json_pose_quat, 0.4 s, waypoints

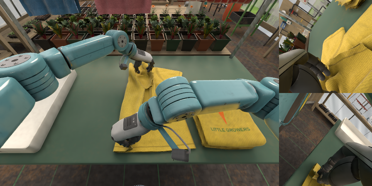R 316 33 60, 0 0 -100, -1 100 0, 0, tips 15 42 125, 21 50 126, 2 47 125. L 680 -21 41, 22 0 -97, -28 96 -6, 36, tips 15 -21 124, 21 -72 125, 4 -73 125. Base. Head 0 50. Camera 198 0 436, 64 0 -77, 0 -100 0
{"right": {"position": [0.316, 0.033, 0.060], "rotation": [0.001, 0.005, -1.000, 0.002], "gripper": 0.000, "thumb": [0.015, 0.042, 0.125], "index": [0.021, 0.050, 0.126], "middle": [0.002, 0.047, 0.125]}, "left": {"position": [0.680, -0.021, 0.041], "rotation": [0.111, -0.145, 0.983, -0.015], "gripper": 0.036, "thumb": [0.015, -0.021, 0.124], "index": [0.021, -0.072, 0.125], "middle": [0.004, -0.073, 0.125]}, "base": [0.000, 0.000, 0.000], "head": [0.000, 0.874]}

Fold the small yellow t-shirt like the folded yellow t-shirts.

{"right": {"thumb": [0.020, 0.077, 0.108], "index": [0.018, 0.027, 0.114], "middle": [0.005, 0.037, 0.119]}, "left": {"position": [0.681, -0.020, 0.028], "rotation": [0.119, -0.144, 0.982, -0.014]}, "head": [0.000, 0.872]}
